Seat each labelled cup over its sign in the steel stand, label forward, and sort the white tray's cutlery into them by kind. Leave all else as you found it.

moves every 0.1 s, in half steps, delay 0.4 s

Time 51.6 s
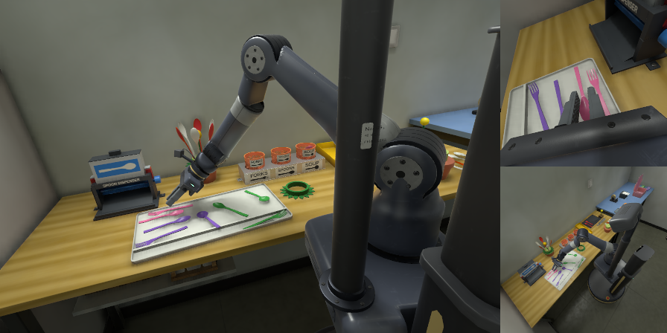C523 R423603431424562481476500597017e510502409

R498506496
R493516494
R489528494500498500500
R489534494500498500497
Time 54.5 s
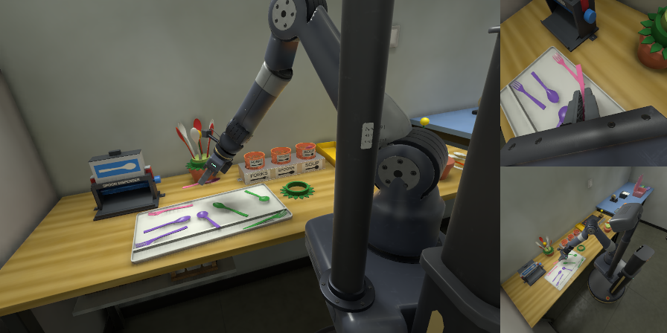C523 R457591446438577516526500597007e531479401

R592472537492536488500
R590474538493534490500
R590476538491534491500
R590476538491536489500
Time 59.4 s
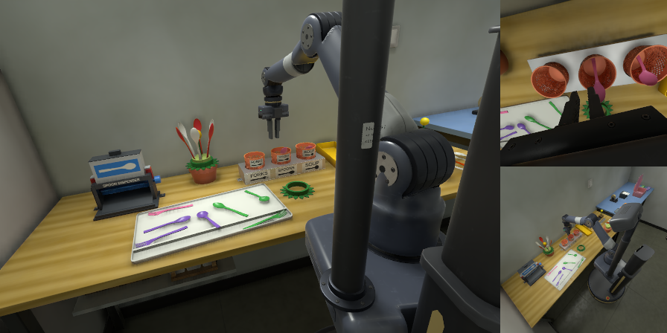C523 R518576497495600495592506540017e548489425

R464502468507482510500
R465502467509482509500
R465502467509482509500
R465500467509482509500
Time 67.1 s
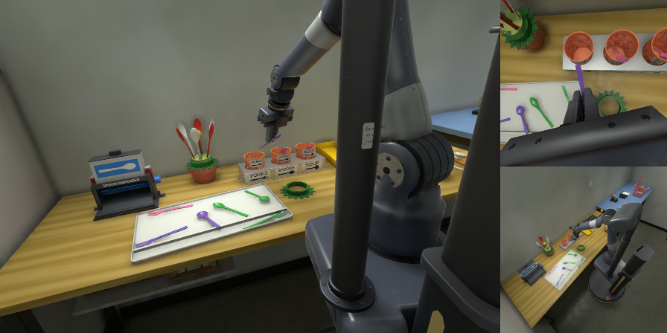C523 R517568470482593532588501548007e558464389

R522520563480516494500
R507520545485508496500
R500514529491502495500
R499506512497500497500
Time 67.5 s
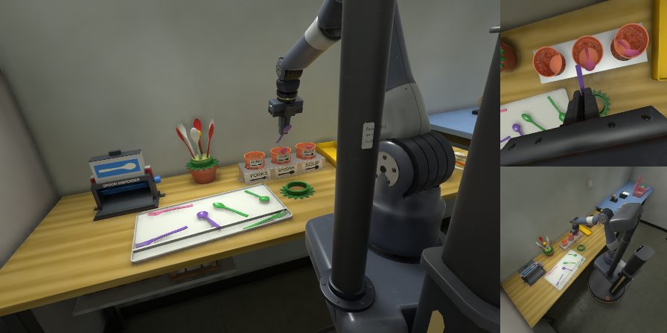C523 R529568483494598520596500529007e558470401

hold
hold
R501506502498500501500
R499516507493500499500
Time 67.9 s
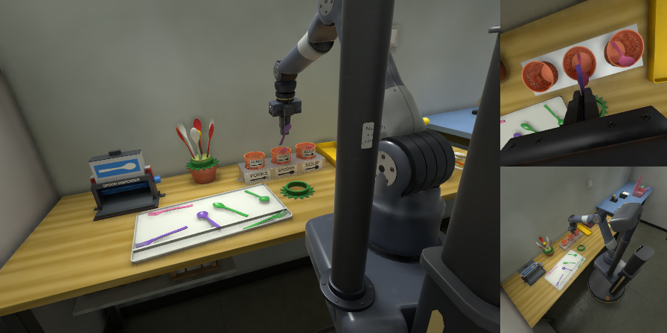C523 R529571490497599512597500525007e555476411

R497530517485500496500
R495544522478500495500
R495554527473500493500
R494554525473500493500
R495548522478500495500
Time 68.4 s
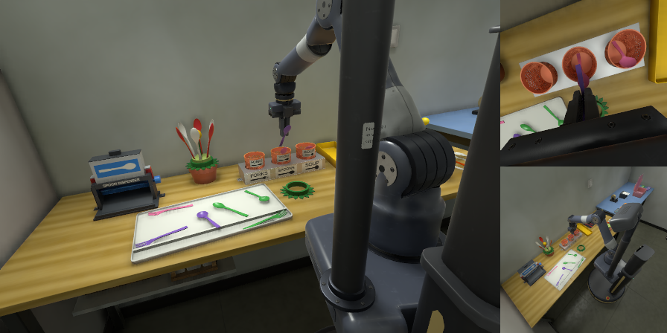C523 R529574492498600508597500525007e554479416

R499538516485500496500
R499534512488500499500
R497532508491500500500
R501528506495500498500
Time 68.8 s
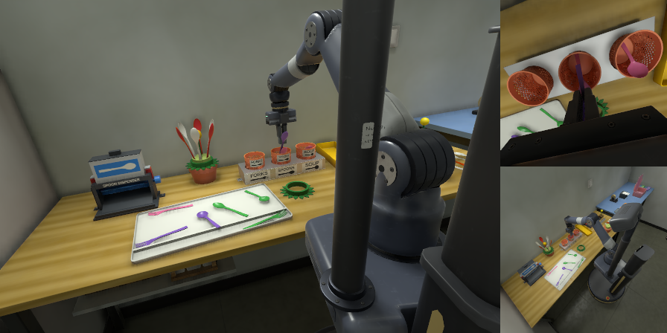C523 R527585498503599488597500525007e549495431

R502522504497500499510
R500512500
R500502500500500500500
hold
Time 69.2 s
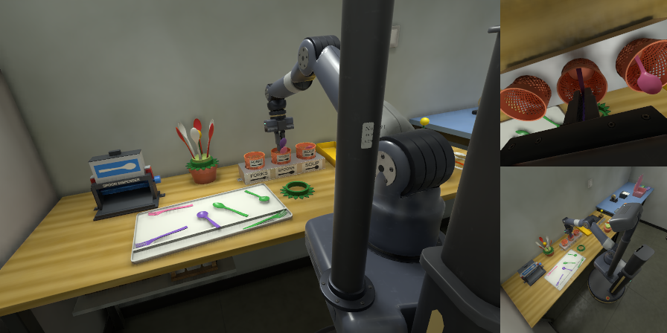C523 R527593500505598480597500525007e547505437

hold
R502486499503500501500
R501470502505500502500
R497444503510498502500
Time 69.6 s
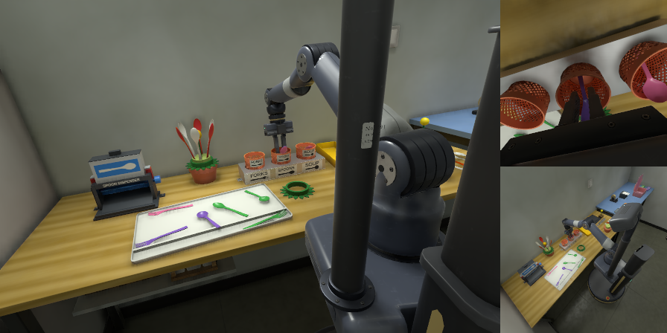C523 R526595501505598479597500525017e547507438

R492424501513496505500
R477422488517486512500
R464436475516478517500
R461462467511478515500
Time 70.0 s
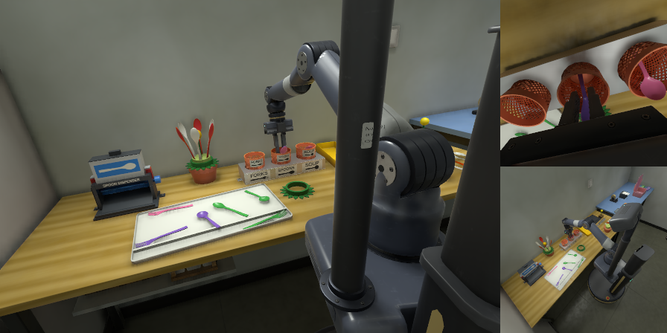C523 R526591501505598481597500525017e548502436

R468486468507482510500
R471496471504482509500
R471494469505482511500
R471498469505484511500
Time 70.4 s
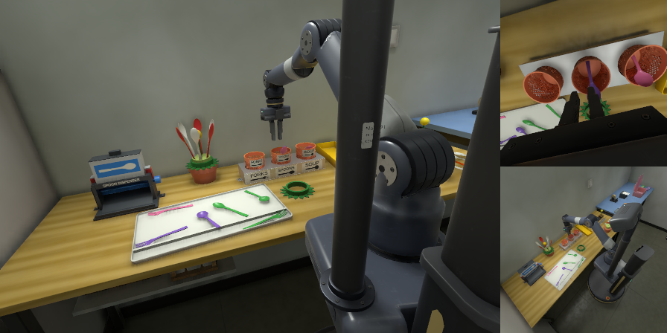C523 R520576498497600493593505537017e549490426

R472500469506484508500
R470502468506482508500
R470502468507482510500
R470502468507482510500
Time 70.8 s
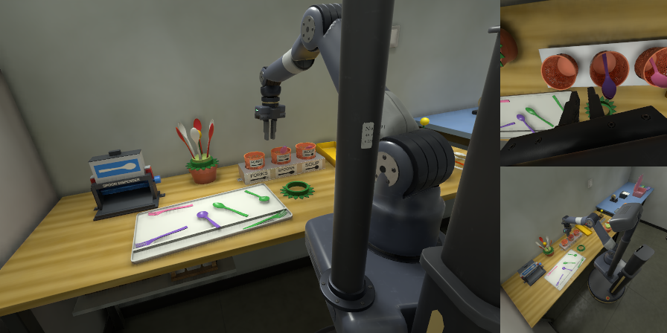C523 R513576492490599496587511549017e548485421

R469500466506484508500
R470500468506484508500
R470502468509482509500
R472502467509482509500
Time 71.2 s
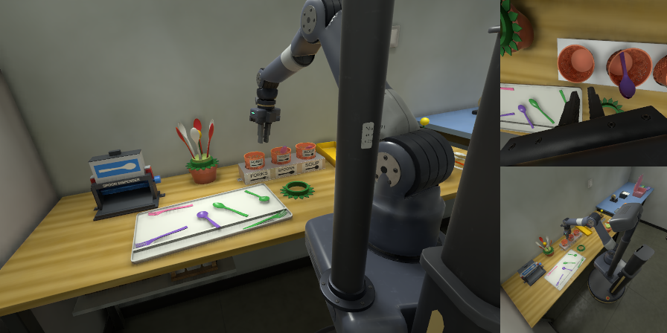C523 R506577485484599499578514561017e547481416

R470500468508484507500
R470502468508484507500
R469502466509482509500
R457504454509476511500
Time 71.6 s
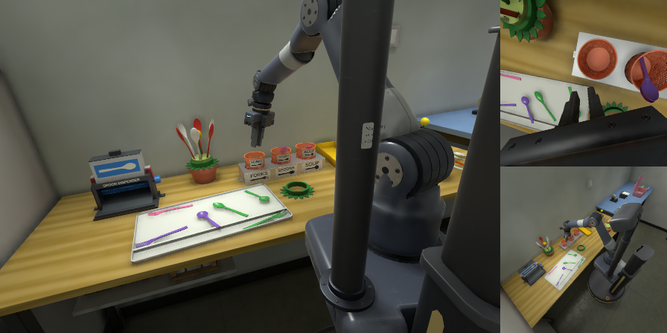C523 R499577478478597502569514571017e546478411

R446508443510472513500
R440510435511468515500
R440512435511466515500
R439514433508466514500
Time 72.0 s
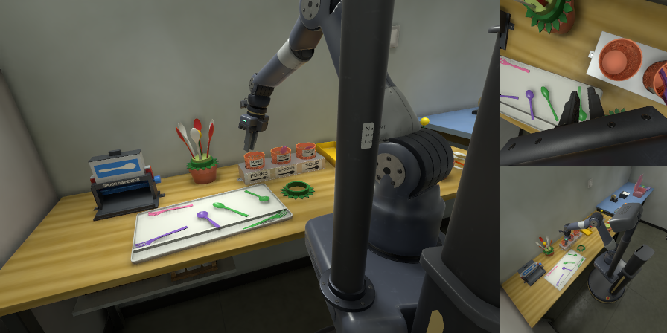C523 R492578471471596504557514581017e545476407

R439518433507466515500
R441520433506464513500
R440522431504464514500
R440524431500466515500
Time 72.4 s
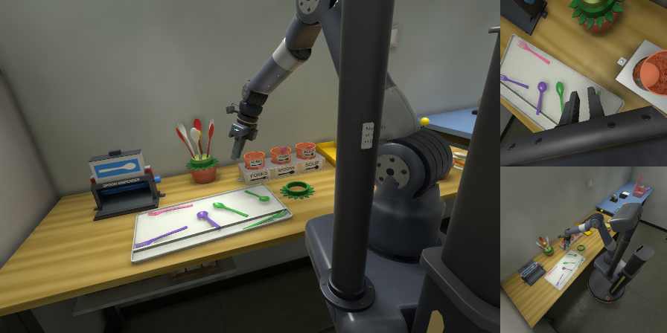C523 R478581457460592503534512593017e541475402

R441526433500466515500
R443528434499466518500
R447526436498466519500
R456524447496472515500
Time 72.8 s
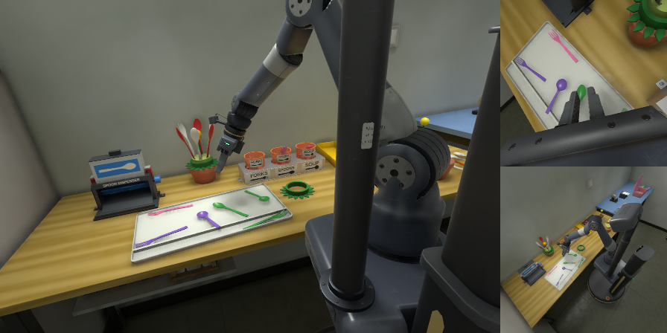C523 R465586442451587495508510599017e534477401

R466518458497480512500
R473514464497484512500
R473514466499484512500
R472516467500484513500
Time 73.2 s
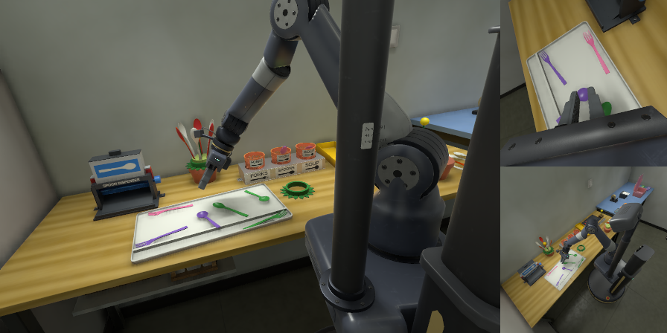C523 R452592428444581480481511598017e526483402

R471516465500484513500
R471514465500486513500
R470516463499486516500
R465520457499482518500
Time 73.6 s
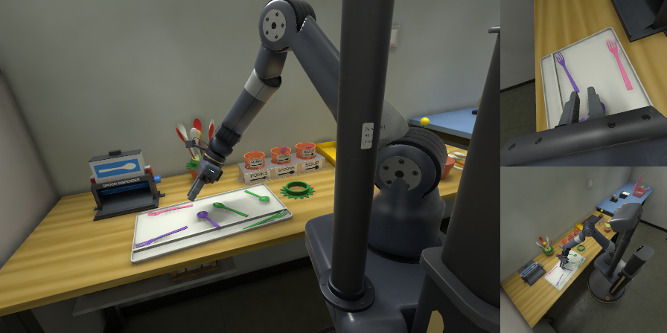C523 R445596421440575472468510594017e521487403

R458522451501480522500
R467518460501486517500
R480510476501492511500
R492502488501496506500
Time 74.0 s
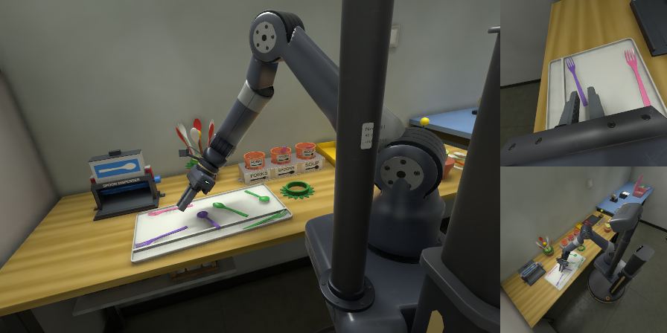C523 R438600413436568464456507590017e515493404

hold
hold
hold
R497508497
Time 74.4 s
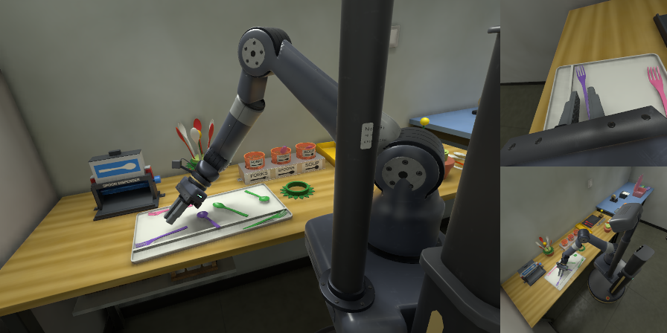C523 R432603406433561458447501585017e510497404

R492518493
R489528490500498500500
R489534490500498500497
R493530494
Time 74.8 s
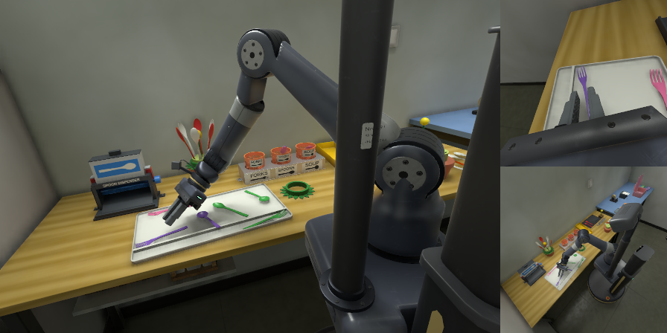C523 R431604405433561458447500585017e510498404

R498524496501500502497
R502510499
R502502499500500500497
R502500499
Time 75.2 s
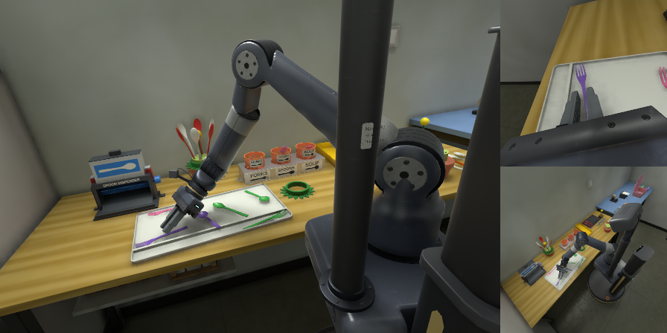C523 R429611403433561457446501584014e506504404

hold
hold
hold
hold
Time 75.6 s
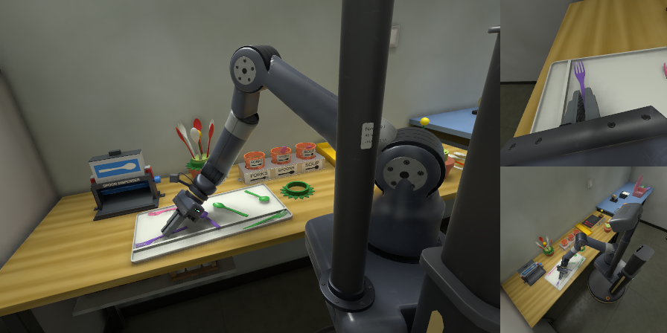C523 R429613403433560457446500584008e505505405

R502498499
R502488499502500499500
R505474502503504497500
R517460514503512492500
R530452528506522489500
R542454538506528489500
R548458542506534489500
R549464544506536489500
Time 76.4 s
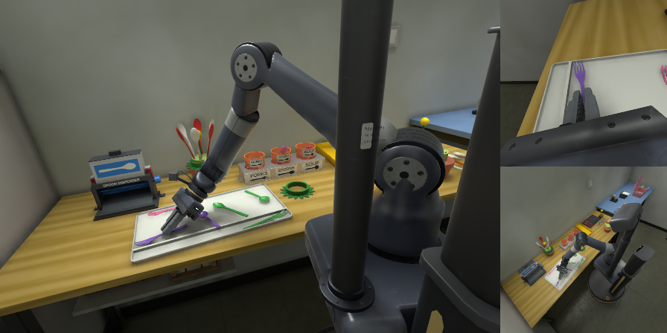C523 R429609404433562459448500586008e508499403

R550470541503534488500
R550472543501536488500
R551472545501536488500
R551474545500536487500
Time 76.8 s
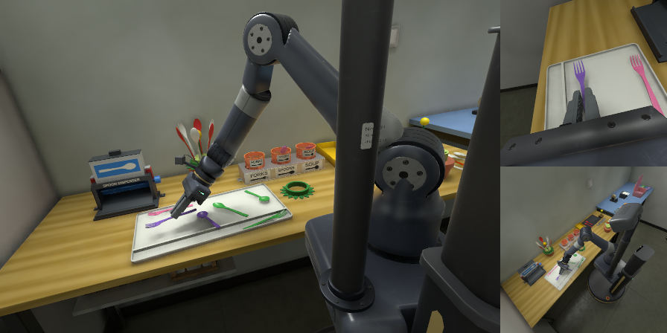C523 R438600412432570478469500595008e518487399

R553474544500536487500
R552476542499536489500
R552476542499536489500
R552478542497536488500
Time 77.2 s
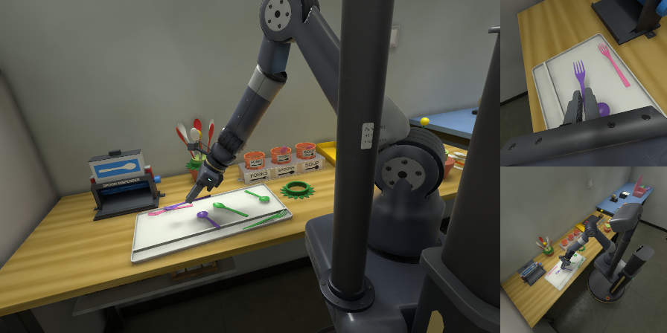C523 R449594422435576497495500600008e527478395

R551478540497534488500
R554478541495536489500
R553478539495536489500
R557478542495538489500
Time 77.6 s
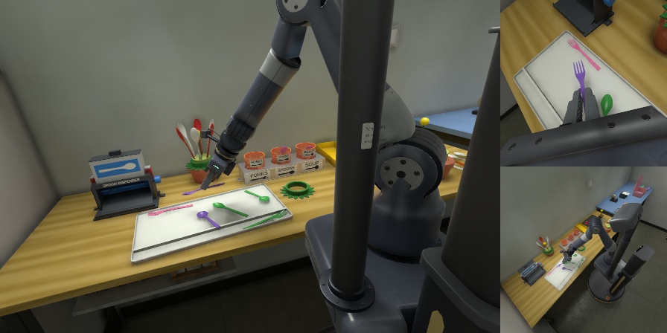C523 R460589432444581513522500598008e534473392

R554480541493536490500
R553478544493536490500
R553478544491536489500
R552478542491536489500
